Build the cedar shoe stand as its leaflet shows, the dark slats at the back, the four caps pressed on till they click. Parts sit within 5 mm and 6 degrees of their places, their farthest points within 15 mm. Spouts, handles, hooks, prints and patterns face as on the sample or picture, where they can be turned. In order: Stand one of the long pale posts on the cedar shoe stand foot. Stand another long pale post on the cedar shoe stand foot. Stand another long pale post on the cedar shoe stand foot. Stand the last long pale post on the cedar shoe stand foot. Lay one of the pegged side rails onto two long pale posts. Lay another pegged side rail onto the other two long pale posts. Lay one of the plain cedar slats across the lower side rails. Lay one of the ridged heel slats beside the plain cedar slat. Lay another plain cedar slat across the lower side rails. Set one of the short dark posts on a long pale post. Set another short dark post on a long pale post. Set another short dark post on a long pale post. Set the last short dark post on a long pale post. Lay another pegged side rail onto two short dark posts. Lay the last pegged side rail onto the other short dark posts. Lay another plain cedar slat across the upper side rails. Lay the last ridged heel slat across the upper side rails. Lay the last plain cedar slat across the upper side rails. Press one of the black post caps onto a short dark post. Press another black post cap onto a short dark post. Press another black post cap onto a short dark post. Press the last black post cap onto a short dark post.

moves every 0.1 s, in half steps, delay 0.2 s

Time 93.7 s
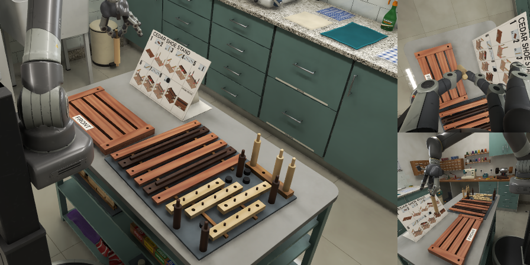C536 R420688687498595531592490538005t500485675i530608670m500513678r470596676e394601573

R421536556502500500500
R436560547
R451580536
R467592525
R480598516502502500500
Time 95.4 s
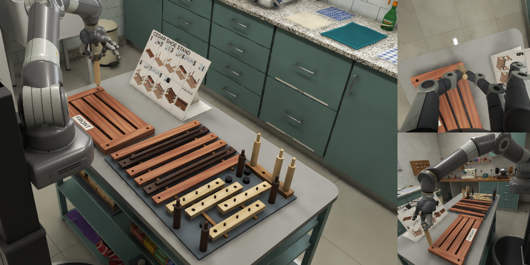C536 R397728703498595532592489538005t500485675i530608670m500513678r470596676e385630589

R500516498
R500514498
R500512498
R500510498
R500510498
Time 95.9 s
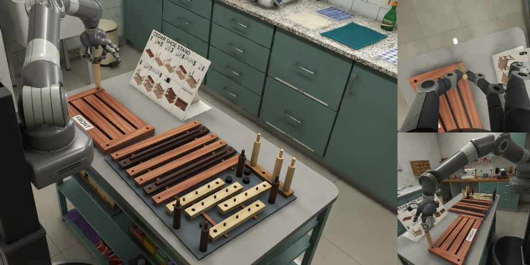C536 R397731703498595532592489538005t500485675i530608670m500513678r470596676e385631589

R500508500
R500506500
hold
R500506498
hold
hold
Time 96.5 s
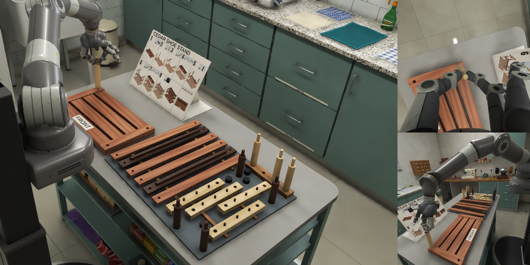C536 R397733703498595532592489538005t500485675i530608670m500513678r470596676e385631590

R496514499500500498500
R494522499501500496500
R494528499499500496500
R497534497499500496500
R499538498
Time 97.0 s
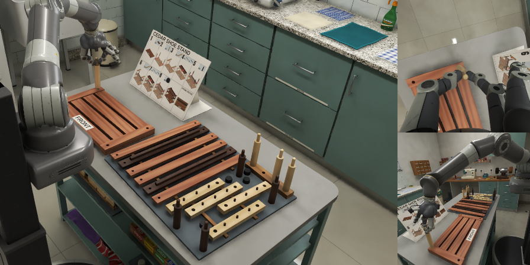C536 R397734703499594533592488537005t500485675i530608670m500513678r470596676e384632590

R500538498
R500538498
R500544498
R500544498
hold
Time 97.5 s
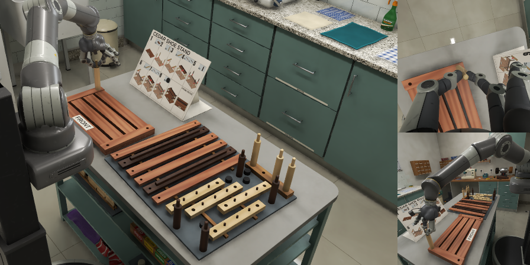C536 R396737703501594534592485537005t500486674i530608670m500514677r470596676e383634590

hold
hold
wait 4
R500522498498500501500t500511496m500479492
R500502498498500500500t500501500m500497500
R500498500t500499500m500501500
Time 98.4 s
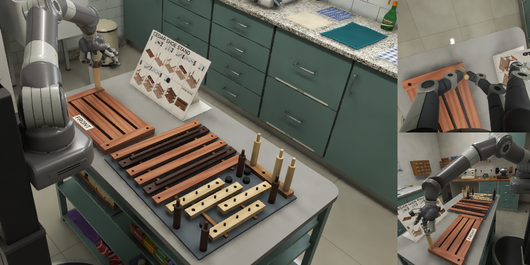C536 R396737703501594534592485537005t500486674i530608670m500514677r470596676e383633590

R500498500500500500500t500498499m500502499
R502484500t500497499m500502499
R502468500t500497500m500503500
R500450500t500497500
R505444495
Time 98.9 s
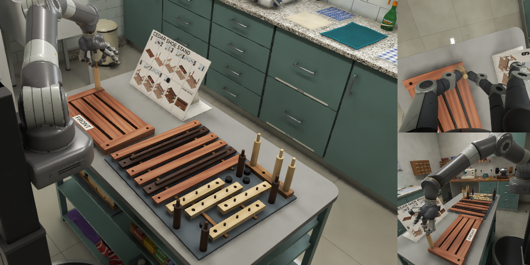C536 R396734703502594534592485537012t500483674i530608670m500518677r470596676e382632589

R530448478500502500500t500497501i500507495r500512494e501456480
R555460459500506500500t500497501i500511491m500502500r500517490
R574474445500508500500t500496501i500510492r500520487
R584488439498508501500t500497501i500509493r500515489
R586498438498508501500i500508493r500512491
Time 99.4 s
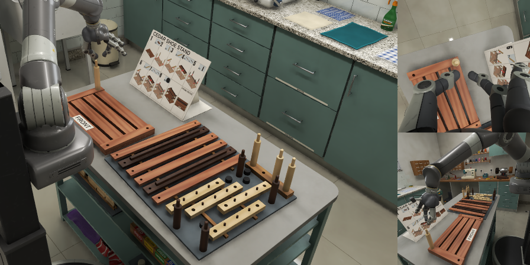C536 R407721695503594534593485534019t500478675i530614666m500521678r470612667e384617583

R584500437498508500500i500509493
R584498437498510500500i500505496r500504496
R584498437500510500500t500499500i500505496
R586500438500508500500i500504496
R586500438498508501500
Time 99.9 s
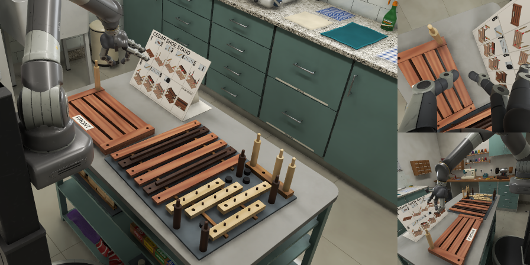C536 R430721678505594534595485526021t500477675i530622659m500521678r470623658e394605576

R586500438498510501500i500503497r500501500e535478483
R584500437498510500500i500505496r500501500
R584500437498508500500i500503497
R584500437500508500500i500502498
R587500436500510500500
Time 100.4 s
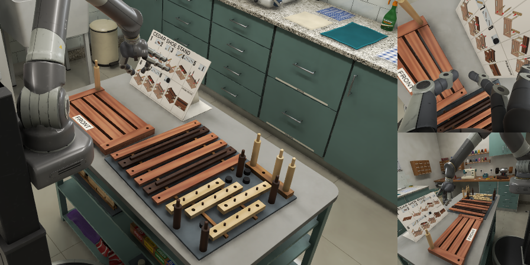C536 R452721662507594533597486519022t500476675i530624658m500521678r470625656e403599571

R586500438498510501500
R584500437498508501500
R586500438500508500500
R586500438500508500500
R584500437498510500500
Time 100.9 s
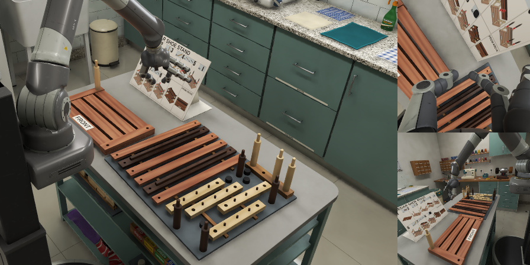C536 R476721644509594532599487511022t500476675i530625657m500521678r470625657e416594566

R584500439498510500500e538498488
R586500438500508500500e540500489
R587500436500508500500e544502486
R586498438500510500500e545504484
R584498439500510500500e544506486
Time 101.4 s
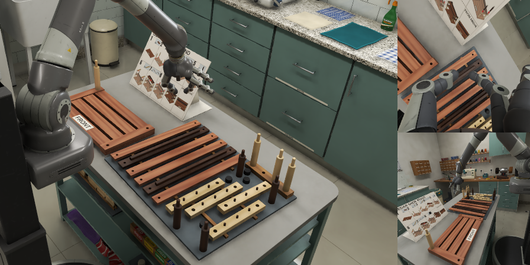C536 R502721625512595530599487502022t500476675i530625657m500521678r470625657e431593560

R584500437500508500500e546510488
R584500437500508500500
R586500438500510500500
R584500437500510502500
R584500437500508500500
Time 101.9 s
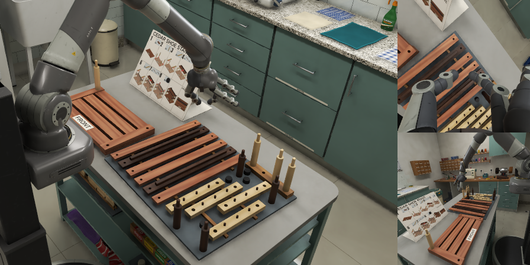C536 R523720609514595529599488494022t500476675i530625657m500521678r470625657e441595557

R586500438500508500500
R584498437500510500500
R584500437500510500500
R586500438500508500500
R586500438500508500500
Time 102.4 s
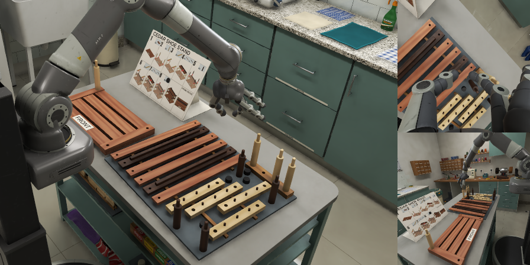C536 R547720591515595528598489485022t500476675i530625657m500521678r470625657e455600552

R584500437500510500500
R584500437500510498500
R586500438500508498500
R586500438500508500500e552550479
R584504439500510500500
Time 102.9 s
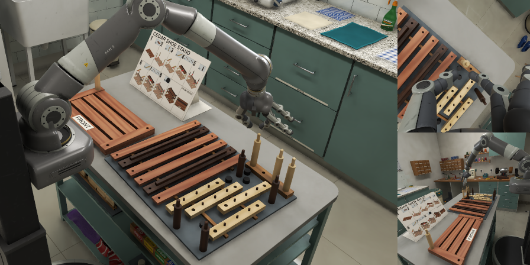C536 R571720574517595526597489477022t500476675i530625657m500521678r470625657e470609546

R576512446500508498500
R565520449500508498500
R543526467
R522526485
R507514497
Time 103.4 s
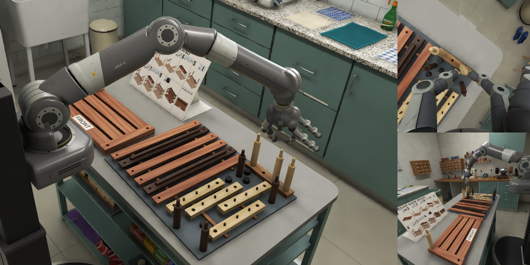C536 R592725558518595525595490470022t500476675i530625657m500521678r470625657e486627538

hold
R500500500
hold
R500502500
R498510500500502500500
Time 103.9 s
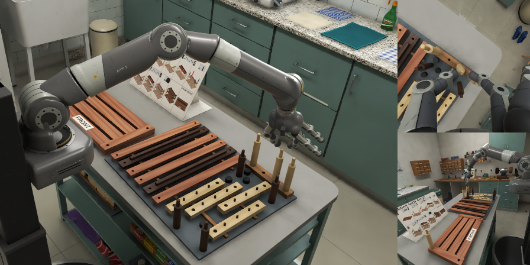C536 R593727557519595525595490470022t500476675i530625657m500521678r470625657e487628537

R498522500
R498536500
R499542498
R500536498
R500526500
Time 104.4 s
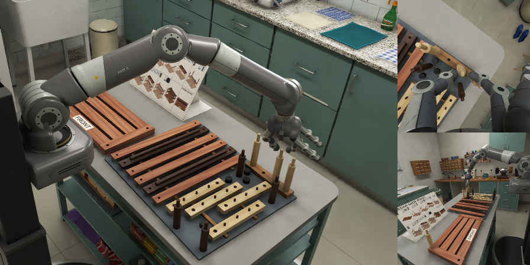C536 R593734557519595525595490469022t500476675i530625657m500521678r470625657e488631538

R500514500
hold
hold
hold
Rt500503500m500497500
Rt500504500m500496500
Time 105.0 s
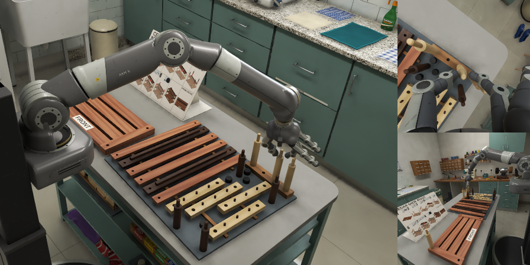C536 R593737557519595525594490469022t500476675i530625657m500521678r470625657e489633537

hold
Rt500504500m500496500
Rt500504500m500496500
Rt500504500m500496500
Rt500504500m500496500
Rt500503499m500495498
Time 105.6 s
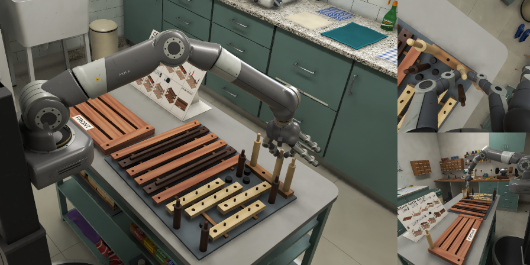C536 R593737557519595525594490469012t500481675i530625657m500516678r470625657e489633538

Rt500511495i500494505m500482492r500496503
Rt500519491i500493506m500470484r500493506
R500496500t500521490i500492506m500468482r500493506
R500484500t500521490i500492506m500467482r500492506
R498468500i500492506r500492506
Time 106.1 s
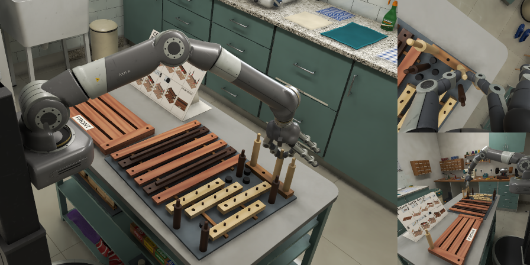C536 R593737557519595525594490469006t500484675i530620661m500513677r470621660e489633538

R496446501i500492505r500492506
R493426503t500521490i500492505r500492505
R484412509500498500500i500492505m500468483r500493505
R465408517500494500500i500492505r500495503
R447416527500492500500i500492505r500496502
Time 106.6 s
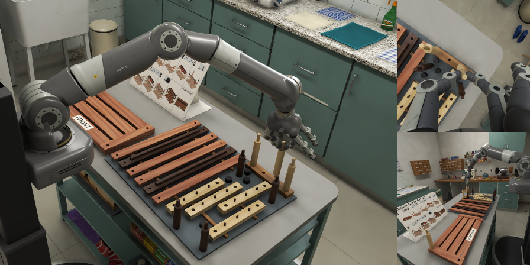C536 R592724557519595525594489469005t500484675i530607670m500513677r470608670e484623538

R433428534500490502500i500494503r500499500e442432519
R421446539500488502500r500498501
R414460544498486501500r500496502
R408472544498486501500i500498501
R406480544500486502500
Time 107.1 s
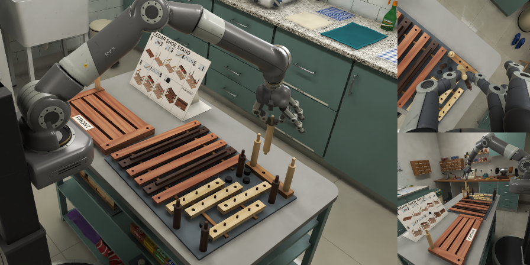C536 R577705565518595527596489476005t500484675i530597675m500513677r470604672e471607541

R405490546500486502500i500498501r500497501
R407496546500486502500
R405500546500486502500i500499500r500497501
R405500546500486502500r500497501
R405500546500486502500
